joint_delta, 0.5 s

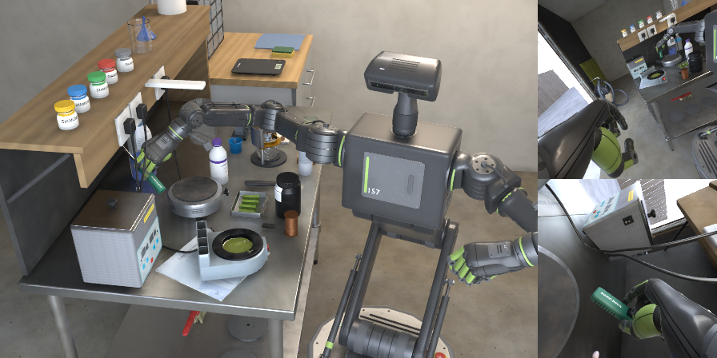R joints 104 131 -86 102 77 -54 -33, 200 -730 928, 5 -53 -85, 99 -8 11, 6, tips 11 34 125, 24 71 127, 5 38 93, -15 69 123, -21 38 54. L joints 64 55 -25 93 118 -97 -24, 420 250 1031, -14 -31 -94, -33 91 -25, 7, tips 18 -31 106, 18 -63 108, 6 -43 74, -10 -40 66, -22 -39 59. Torso joints 298. Base. Camera 1457 321 1873, -76 -39 -52, -44 90 -2

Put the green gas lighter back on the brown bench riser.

R531367415226684446310494t498519494i499493499m500498498r502490497l500501500 L500500500500500500500499t500500501i499499500m500500501r500500500l500500501 B500500500
